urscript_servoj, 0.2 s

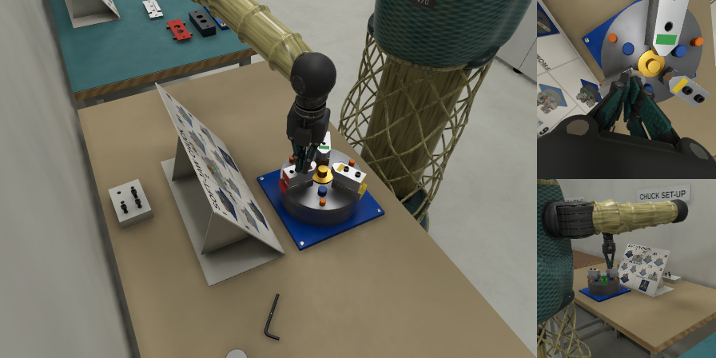R joints 91 36 76 114 85 77 -118, 641 -45 168, 0 1 -100, -29 96 1, 4. Torso joints 809. Base. Camera 1197 246 832, -53 -37 -76, -58 81 1
servoj([1.5920, 0.6275, 1.3241, 1.9936, 1.4860, 1.3418, -2.0620])
rq_move(247)
set_torso([0.809])
set_base([0.000, 0.000, 0.0000])

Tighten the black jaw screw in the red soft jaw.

servoj([1.5940, 0.6268, 1.3212, 1.9943, 1.4835, 1.3415, -1.6262])
rq_move(255)
set_base([0.000, 0.000, -0.0002])
